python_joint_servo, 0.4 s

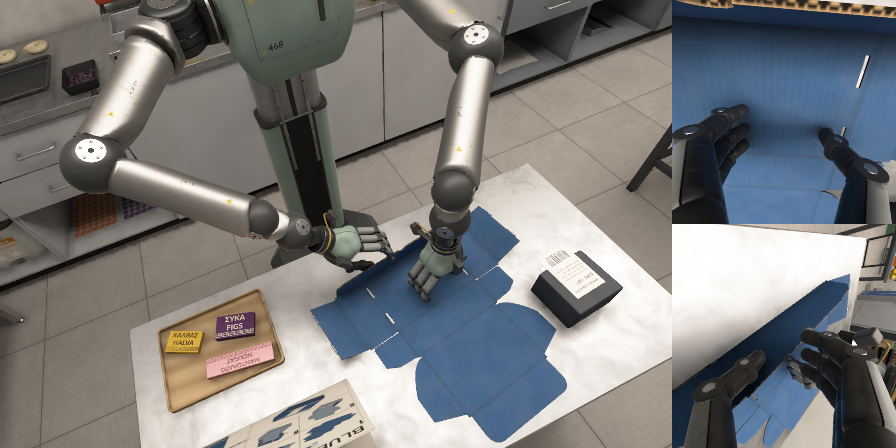R joints 81 43 -116 103 -17 3 64, 523 -31 80, 17 69 -70, 9 70 71, 40, tips 0 -31 145, 23 27 146, 0 27 147, -23 27 147. L joints 80 8 -108 55 -68 3 56, 615 80 20, 1 -1 -100, -11 99 -1, 78, tips 0 49 145, 23 -47 147, 0 -47 147, -23 -49 147. Torso joints 834. Base. Camera 962 -247 867, -58 18 -80, 43 90 -11
right.servo_j([1.420, 0.744, -2.030, 1.797, -0.296, 0.051, 1.110])
right.gripper.move(0.040)
right.move_thumb(0.000, -0.031, 0.145)
right.move_index(0.023, 0.027, 0.146)
right.move_middle(0.000, 0.027, 0.147)
right.move_ring(-0.023, 0.027, 0.147)
left.servo_j([1.404, 0.140, -1.888, 0.967, -1.187, 0.053, 0.972])
left.gripper.move(0.078)
left.move_thumb(0.000, 0.049, 0.145)
left.move_index(0.023, -0.047, 0.147)
left.move_middle(0.000, -0.047, 0.147)
left.move_ring(-0.023, -0.049, 0.147)
torso.move(0.834)
base.move(0.000, 0.000, 0.000)

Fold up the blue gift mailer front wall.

right.servo_j([1.508, 0.907, -2.048, 1.954, -0.352, 0.075, 1.087])
right.move_index(0.023, 0.026, 0.147)
right.move_middle(0.000, 0.027, 0.146)
right.move_ring(-0.023, 0.027, 0.146)
left.servo_j([1.393, 0.166, -1.895, 1.027, -1.178, 0.023, 0.969])
left.gripper.move(0.082)
left.move_thumb(0.000, 0.048, 0.145)
left.move_index(0.023, -0.048, 0.148)
left.move_middle(0.000, -0.052, 0.147)
left.move_ring(-0.023, -0.048, 0.147)
torso.move(0.833)
